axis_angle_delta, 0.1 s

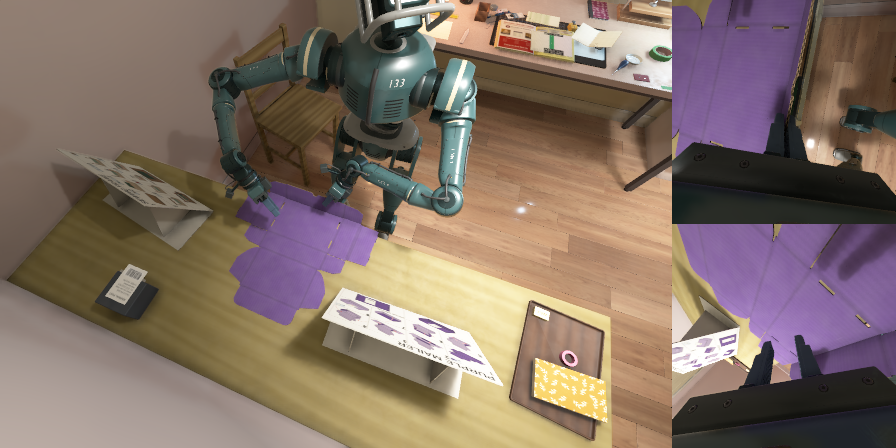R 467 -211 116, 17 61 -78, -61 -55 -56, 30. L 335 -81 46, 32 -43 -85, -93 0 -35, 3. Base. Camera 854 187 1007, -41 -18 -89, -38 93 -2

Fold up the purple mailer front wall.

right position: 0.2 -0.9 2.4; rotation: 0.66 0.59 -0.47 10.2
left position: -2.8 0.6 0.0; rotation: -0.01 1.00 0.02 12.3; gripper: 0.0
base: 0.0 0.0 0.0
